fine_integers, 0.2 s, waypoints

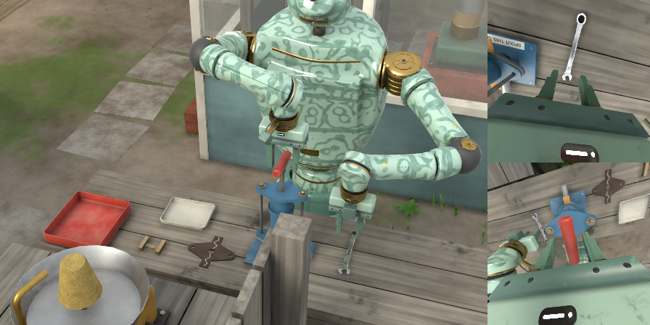R 532 23 315, -1 1 -100, 1 -100 -1, 50. L 491 195 109, -2 -2 -100, -2 100 -1, 40. Base. Camera 1803 386 1316, -75 -28 -60, -33 94 -2
53222,2275,31526,-31362,-145,209,4996,49137,19457,10881,275,-31261,233,3983,0,0,0

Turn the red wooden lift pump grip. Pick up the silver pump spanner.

53189,2328,31179,-31333,-125,191,4996,48635,19758,6920,260,-31271,132,3983,25,-4,3
